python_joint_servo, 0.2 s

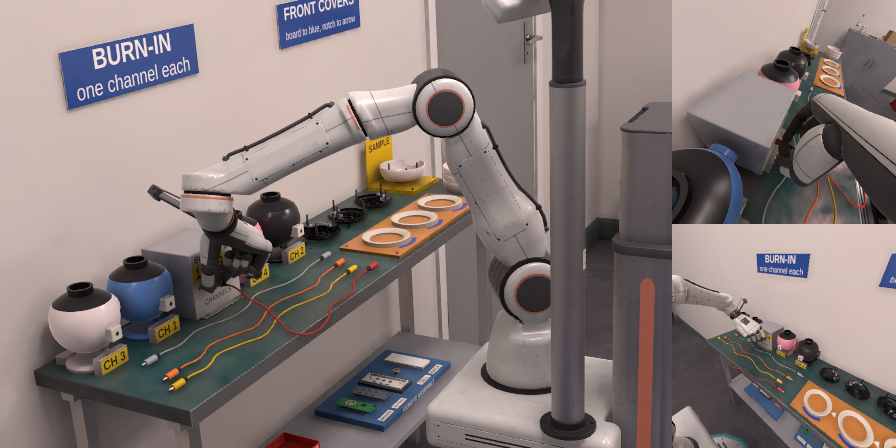R joints -33 17 95 -70 95 114, 614 162 852, 34 0 -94, 0 -100 0, 0, tips 25 59 154, 25 86 156, 9 64 89, -15 61 79, -31 60 72. Torso joints 293. Base. Camera -493 1557 1537, 49 -82 -31, -87 -49 -7
arm.servo_j([-0.583, 0.293, 1.666, -1.224, 1.655, 1.989])
arm.gripper.move(0.000)
arm.move_thumb(0.025, 0.059, 0.154)
arm.move_index(0.025, 0.086, 0.156)
arm.move_middle(0.009, 0.064, 0.089)
arm.move_ring(-0.015, 0.061, 0.079)
arm.move_little(-0.031, 0.060, 0.072)
torso.move(0.293)
base.move(0.000, 0.000, 0.000)

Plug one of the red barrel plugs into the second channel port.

arm.servo_j([-0.587, 0.281, 1.687, -1.222, 1.637, 2.017])
arm.move_thumb(0.025, 0.056, 0.154)
arm.move_index(0.025, 0.088, 0.156)
arm.move_ring(-0.014, 0.061, 0.080)
